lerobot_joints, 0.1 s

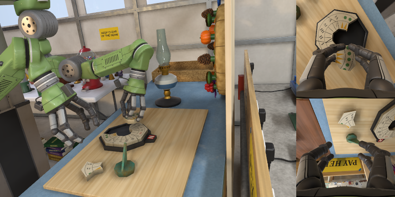R joints -23 -34 92 62 140 118 58, 501 -21 166, 39 16 -91, -28 96 5, 67, tips 18 -42 147, 18 41 146, -18 42 146, -18 -42 146. L joints 18 -19 86 38 122 165 69, 444 249 87, -14 -32 -94, -91 41 0, 5, tips 18 13 141, 18 -8 140, -18 -32 146, -18 33 146. Torso joints 742. Base. Camera 999 -379 446, -55 76 -34, 83 55 -12
{"right_j1.pos": -22.8, "right_j2.pos": -34.0, "right_j3.pos": 92.4, "right_j4.pos": 62.1, "right_j5.pos": 140.2, "right_j6.pos": 117.9, "right_j7.pos": 57.7, "right_grip.pos": 53, "right_thumb_x.pos": 18.4, "right_thumb_y.pos": -41.6, "right_thumb_z.pos": 146.6, "right_index_x.pos": 18.4, "right_index_y.pos": 41.3, "right_index_z.pos": 146.4, "right_middle_x.pos": -18.4, "right_middle_y.pos": 42.3, "right_middle_z.pos": 146.4, "right_ring_x.pos": -18.4, "right_ring_y.pos": -42.0, "right_ring_z.pos": 146.3, "left_j1.pos": 18.5, "left_j2.pos": -18.9, "left_j3.pos": 86.2, "left_j4.pos": 38.0, "left_j5.pos": 122.2, "left_j6.pos": 164.9, "left_j7.pos": 68.8, "left_grip.pos": 4, "left_thumb_x.pos": 18.4, "left_thumb_y.pos": 13.3, "left_thumb_z.pos": 141.4, "left_index_x.pos": 18.4, "left_index_y.pos": -7.7, "left_index_z.pos": 140.2, "left_middle_x.pos": -18.4, "left_middle_y.pos": -32.0, "left_middle_z.pos": 146.3, "left_ring_x.pos": -18.4, "left_ring_y.pos": 32.5, "left_ring_z.pos": 146.4, "t1.pos": 742.0, "forward.pos": 0.0, "left.pos": 0.0, "turn_left.pos": 0.0}

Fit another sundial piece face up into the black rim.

{"right_j1.pos": -22.8, "right_j2.pos": -33.9, "right_j3.pos": 92.3, "right_j4.pos": 62.1, "right_j5.pos": 140.2, "right_j6.pos": 117.8, "right_j7.pos": 57.7, "right_grip.pos": 53, "right_thumb_x.pos": 18.4, "right_thumb_y.pos": -41.7, "right_thumb_z.pos": 146.6, "right_index_x.pos": 18.4, "right_index_y.pos": 41.7, "right_index_z.pos": 146.1, "right_middle_x.pos": -18.4, "right_middle_y.pos": 42.9, "right_middle_z.pos": 146.5, "right_ring_x.pos": -18.4, "right_ring_y.pos": -42.1, "right_ring_z.pos": 146.3, "left_j1.pos": 17.5, "left_j2.pos": -28.8, "left_j3.pos": 81.6, "left_j4.pos": 57.7, "left_j5.pos": 126.1, "left_j6.pos": 165.3, "left_j7.pos": 87.2, "left_grip.pos": 4, "left_thumb_x.pos": 18.4, "left_thumb_y.pos": 13.3, "left_thumb_z.pos": 141.3, "left_index_x.pos": 18.4, "left_index_y.pos": -7.5, "left_index_z.pos": 140.5, "left_middle_x.pos": -18.4, "left_middle_y.pos": -6.4, "left_middle_z.pos": 138.9, "left_ring_x.pos": -18.4, "left_ring_y.pos": 6.4, "left_ring_z.pos": 138.9, "t1.pos": 742.1, "forward.pos": 0.0, "left.pos": -0.1, "turn_left.pos": 0.0}
